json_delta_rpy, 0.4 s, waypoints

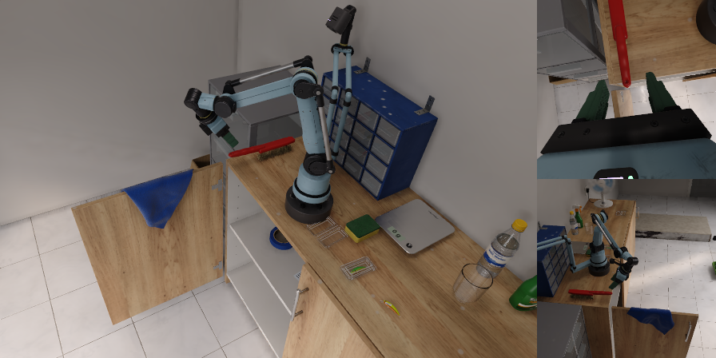R 311 -91 952, -39 -40 -83, -71 70 0, 60. Camera -19 967 1751, 12 -74 -66, -97 -23 8

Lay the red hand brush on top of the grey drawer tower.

{"arm": {"position": {"x": -36.6, "y": -43.8, "z": -73.7}, "rotation": {"roll": -1.7, "pitch": 1.6, "yaw": -0.7}}}
